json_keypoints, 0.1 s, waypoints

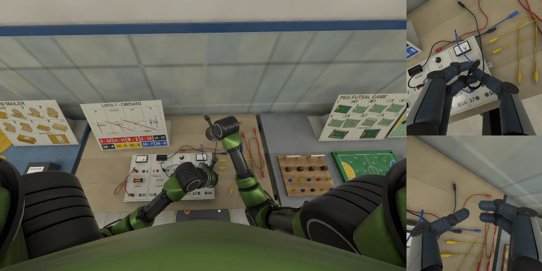R 521 -78 197, 65 -20 -73, 34 -78 53, 15, tips 0 -17 129, 12 16 131, -12 15 130. L 300 -23 176, 50 -4 -86, -43 -88 -21, 0, tips 0 6 142, 12 -13 146, -12 1 141. Base. Head 0 62. Camera 95 0 905, 47 0 -88, 0 -100 0
{"right": {"points": [442.7, -53.2, 284.7, 515.1, -64.1, 188.1, 527.1, -91.3, 206.4], "thumb": [0.0, -16.6, 129.1], "index": [11.5, 15.5, 130.6], "middle": [-11.5, 15.3, 130.3]}, "left": {"points": [239.6, -17.7, 280.1, 295.7, -31.6, 174.4, 304.2, -13.9, 178.5], "thumb": [0.0, 5.7, 142.0], "index": [11.5, -13.4, 146.3], "middle": [-11.5, 0.6, 141.4]}, "base": [0.0, 0.0, 0.000], "head": [0.000, 1.082]}

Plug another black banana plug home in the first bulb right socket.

{"right": {"points": [435.2, -67.1, 275.0, 520.5, -70.9, 189.0, 535.4, -92.3, 211.7], "thumb": [0.0, -16.7, 129.0], "index": [11.5, 15.0, 130.8], "middle": [-11.5, 14.9, 129.5]}, "left": {"points": [225.9, 1.4, 283.7, 257.9, 7.1, 167.8, 264.2, 25.5, 172.2], "thumb": [0.0, -14.3, 130.0], "index": [11.5, 13.5, 132.3], "middle": [-11.5, 9.3, 136.8]}, "base": [-0.2, -0.7, 0.001]}
